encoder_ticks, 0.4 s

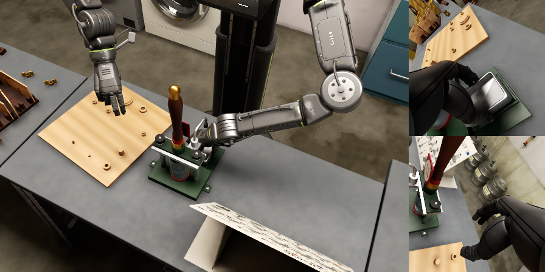R joints 108 50 -123 117 68 -35 40, 498 -128 271, 0 0 -100, 77 64 0, 49, tips 13 8 105, 20 70 106, 6 70 105, -9 33 56, -18 33 50. L joints 57 39 -100 97 81 -36 -36, 383 68 37, -5 7 -100, -1 100 7, 50, tips 12 -7 105, 20 -70 105, 5 -70 105, -8 -36 47, -18 -35 42. Torso joints 806. Base. Camera 964 340 985, -53 -25 -81, -45 89 2
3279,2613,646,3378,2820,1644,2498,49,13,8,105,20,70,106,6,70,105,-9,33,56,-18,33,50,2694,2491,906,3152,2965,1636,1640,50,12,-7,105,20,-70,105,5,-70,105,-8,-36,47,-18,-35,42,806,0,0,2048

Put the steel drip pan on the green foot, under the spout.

3279,2613,646,3378,2820,1645,2498,49,13,8,105,20,70,106,5,70,105,-9,33,56,-17,33,50,2690,2477,907,3134,2968,1636,1635,35,14,-26,103,19,-60,104,5,-61,103,-8,-36,47,-18,-35,42,806,0,0,2048
